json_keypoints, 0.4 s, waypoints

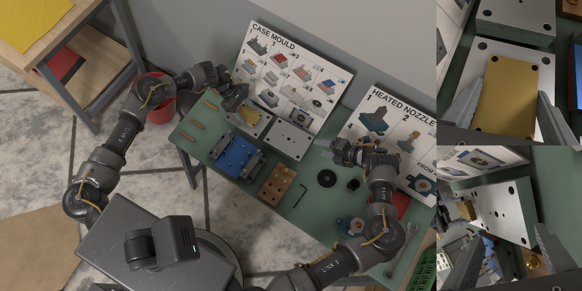R 666 -237 108, 6 76 -64, -5 -64 -76, 60. L 677 67 50, -7 -70 -71, -100 9 1, 61. Base. Camera 82 -179 1347, 30 20 -93, 51 -86 -2
{"right": {"points": [658.9, -328.9, 184.9, 668.4, -211.8, 138.1, 664.2, -263.1, 77.0]}, "left": {"points": [685.7, 150.6, 135.4, 637.1, 70.1, 50.6, 717.6, 63.2, 49.5]}, "base": [0.0, 0.0, 0.000]}

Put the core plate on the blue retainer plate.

{"right": {"points": [656.2, -328.5, 187.8, 665.9, -211.9, 139.6, 661.9, -263.9, 79.2]}, "left": {"points": [671.7, 149.3, 221.7, 629.0, 67.9, 136.7, 699.7, 62.2, 136.3]}, "base": [0.0, 0.0, -0.001]}
